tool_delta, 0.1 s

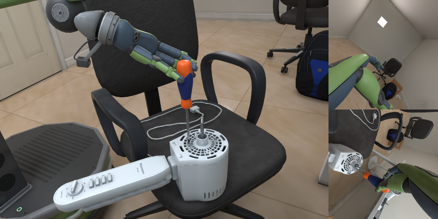R 8 208 486, 69 34 -64, 56 30 77, 18, tips 30 51 145, 22 88 145, 4 80 147. L -295 -27 1282, 96 27 -11, -15 12 -98, 118, tips 15 27 141, 23 -110 144, 6 -110 144. Camera 987, -5 52 86, 100 10 0

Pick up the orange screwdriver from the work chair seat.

R506501502495499496483t499534487i502479498m502485496 L500500500
